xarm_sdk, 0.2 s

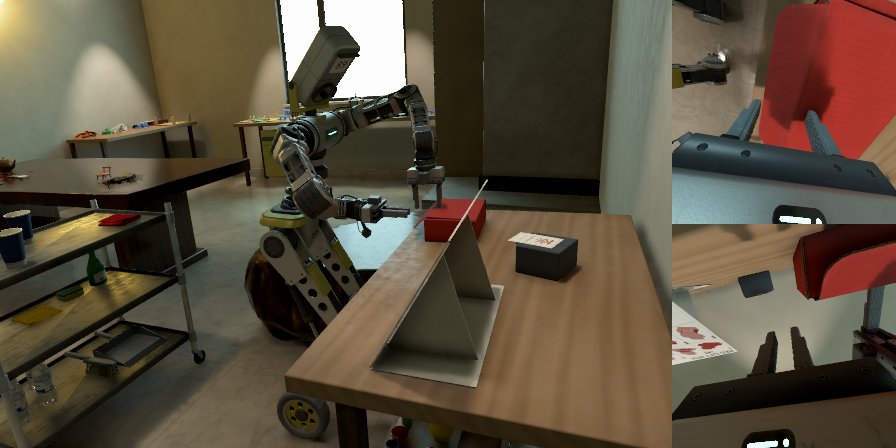R 396 -184 106, 100 -4 -3, 4 100 0, 20. L 437 -31 89, 4 0 -100, 100 -4 4, 62. Base. Camera 735 -1607 537, -35 89 -30, 94 34 -8
right.set_servo_cartesian([395.8, -184.5, 105.8, -172.4, 88.2, -174.8])
right.set_gripper_position(154)
left.set_servo_cartesian([437.4, -31.0, 88.9, 177.7, 0.2, 87.9])
left.set_gripper_position(482)
base.move(0.0, 0.0, 0.0)

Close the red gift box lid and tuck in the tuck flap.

right.set_servo_cartesian([396.5, -184.5, 105.3, -173.2, 88.2, -175.6])
left.set_servo_cartesian([438.0, -31.0, 77.3, 180.5, 0.1, 87.5])
left.set_gripper_position(483)
base.move(0.1, 0.0, 0.0)
